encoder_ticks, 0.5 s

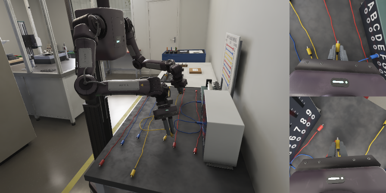R joints 13 38 -32 96 -52 -79 136, 482 -295 78, 31 -39 -87, -79 -62 0, 13. L joints 10 20 -23 92 -33 -93 121, 485 240 77, 16 37 -91, 92 -38 0, 13. Torso joints 910. Base. Camera 574 -964 551, -28 88 -39, 96 28 -5
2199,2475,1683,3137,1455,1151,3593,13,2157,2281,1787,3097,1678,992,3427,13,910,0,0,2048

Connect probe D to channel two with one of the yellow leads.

2330,2441,1497,3105,1517,1197,3502,0,2208,2333,1757,3073,1545,1119,3360,0,910,0,0,2048
